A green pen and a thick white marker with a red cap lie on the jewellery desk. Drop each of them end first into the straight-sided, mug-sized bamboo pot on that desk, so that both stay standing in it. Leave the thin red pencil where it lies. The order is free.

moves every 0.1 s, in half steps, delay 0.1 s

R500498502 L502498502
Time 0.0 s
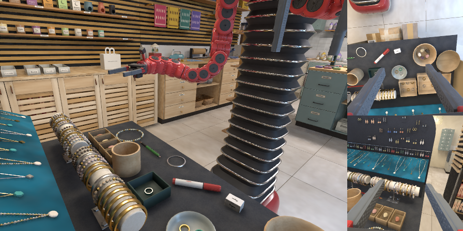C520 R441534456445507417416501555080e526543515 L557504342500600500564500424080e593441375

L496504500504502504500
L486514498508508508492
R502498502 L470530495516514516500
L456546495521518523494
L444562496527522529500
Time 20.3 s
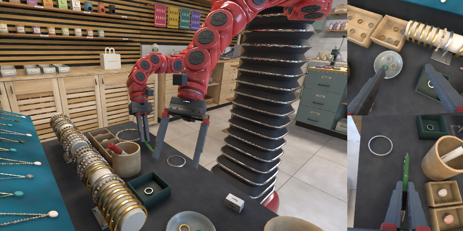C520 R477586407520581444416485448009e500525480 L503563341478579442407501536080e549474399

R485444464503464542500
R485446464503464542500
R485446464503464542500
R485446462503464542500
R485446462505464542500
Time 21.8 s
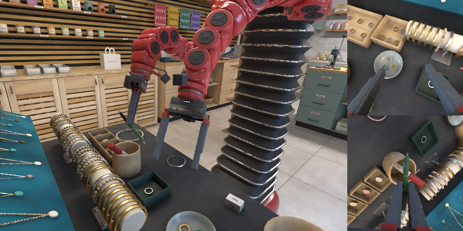C520 R468561387482588456498455411009e509509458 L503563341478579443407501536080e549474399

R480478483515470544500
R480482487517470544500
R480486491517472544500
R480488493519472545500
R482490496519472545500
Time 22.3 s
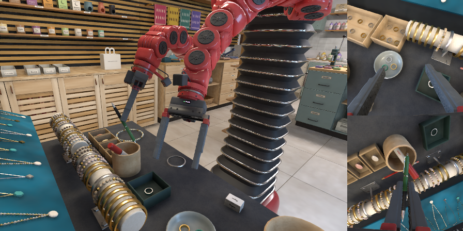C520 R464557384466585460528468409009e514508453 L503563341478579443407501536080e549474399

R484490498519470545500
R488490500519470545500
R492492500519470543500
R496494500517474538500
R498494500513476532500
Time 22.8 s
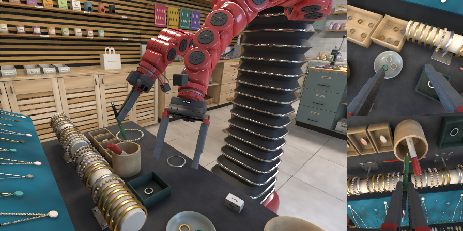C520 R462556383451578462551491415009e520511452 L503563341478579443407501536080e549474399

R500494500507484522500
R500496502
R502496500502496506500
hold
hold
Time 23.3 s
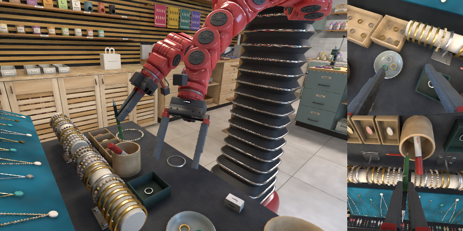C520 R461556383445574461559501419009e523514453 L503563341478579443407501536080e549474399

hold
R500518504
R500540504
R500568506498500500500
R502584504
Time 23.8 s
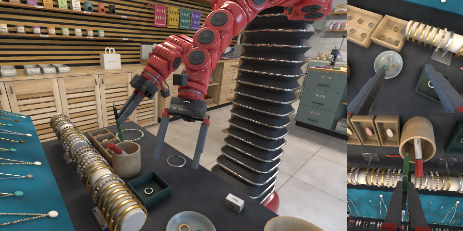C520 R461559383444574461559502419009e524515453 L503563341478579443407501536080e549474399

R502586504
R504576504
R504560504
R502538502
R502522504
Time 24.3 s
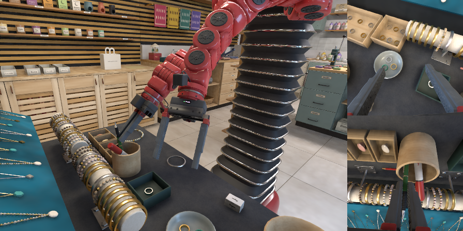C520 R461574383444573461559501419009e525520454 L503563341478579443407501536080e549474399

hold
hold
hold
hold
R500498500500500500515
hold
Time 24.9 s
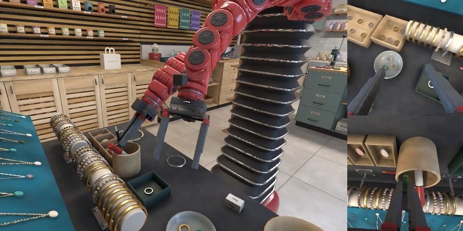C520 R462576384445573461559501419009e525521454 L503563341478579443407501536080e549474399

hold
hold
R508486508
R521466519
R535438535500500500525
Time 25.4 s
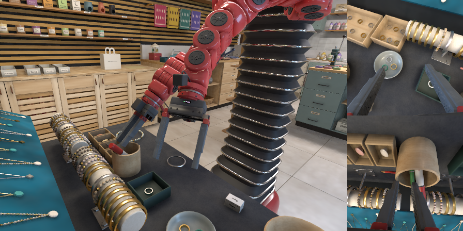C520 R462575384445573461559501419024e525521454 L503563341478579443407501536080e549474399

R547414553e508508554
R544404563500502500540
R534404561500500500531
R523426551
R511454532502500500500
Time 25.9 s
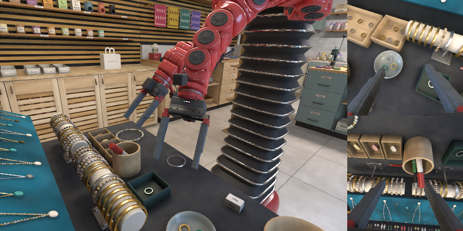C520 R469559393444573460559501419080e527523464 L503563341478579443407501536080e549474399

hold
hold
hold
hold
hold
hold
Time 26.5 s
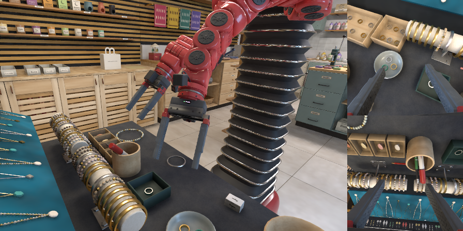C520 R470556396444573461559501419080e526522466 L503563341478579443407501536080e549474399

hold
R498496504
hold
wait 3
R502498502
hold
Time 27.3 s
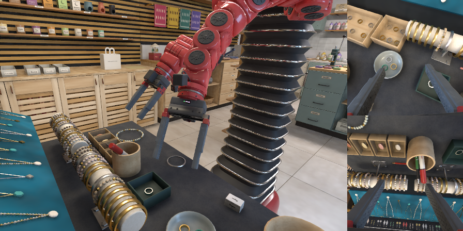C520 R470556396444573461559501419080e526522466 L503563341478579443407501536080e549474399

hold
hold
hold
hold
hold
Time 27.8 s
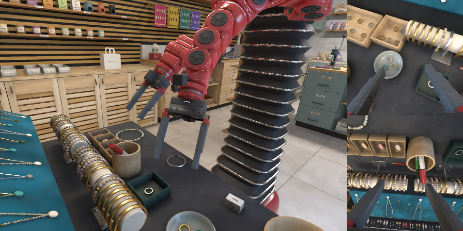C520 R470556396444573461559501419080e526522466 L503563341478579443407501536080e549474399

done
